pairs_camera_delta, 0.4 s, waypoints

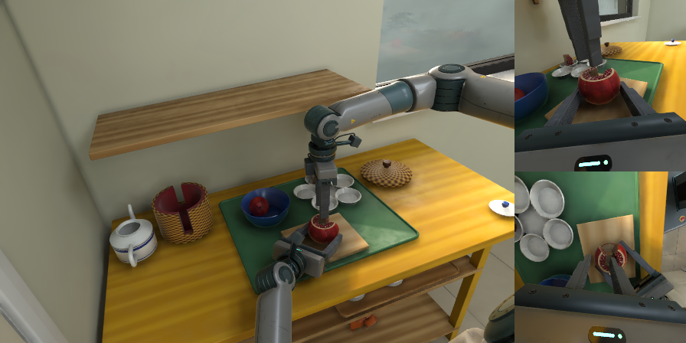R 182 101 913, 10 84 53, 3 53 -85, 42. L 185 176 923, 56 -25 79, 82 23 -52, 85. Base. Camera 697, -10 -84 -53

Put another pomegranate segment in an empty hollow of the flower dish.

R: position x=+4 y=+27 z=+17 rotation rx=+0.1 ry=+0.0 rz=-0.1 | L: position x=+0 y=+0 z=+0 grip=-5 | base forward=+0 left=+0 turn_left=+0.0
